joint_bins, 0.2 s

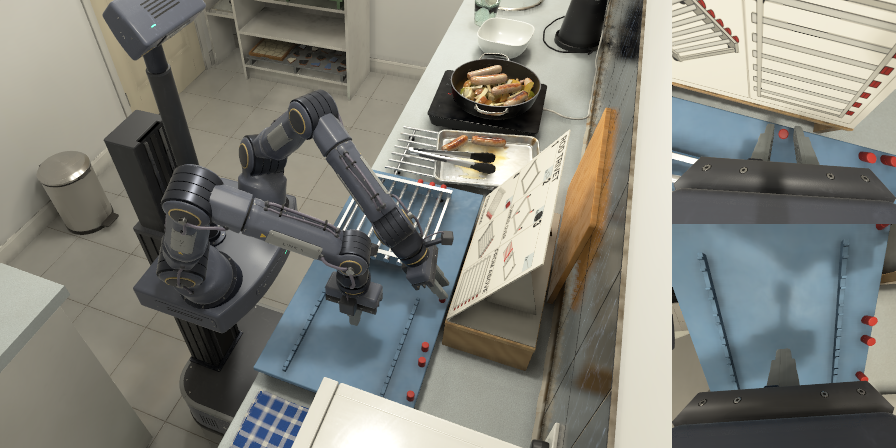R joints -19 27 -12 92 -16 65 -75, 481 -185 138, 0 0 -100, 100 1 0, 0. L joints -39 54 -16 73 -37 42 61, 637 -14 108, 54 9 -84, 17 -99 0, 27. Torso joints 541. Base. Camera 744 -814 1164, -29 62 -73, 92 38 -5

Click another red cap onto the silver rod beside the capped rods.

128 128 128 128 128 128 128 0 128 133 126 131 126 121 133 63 128 128 128 128
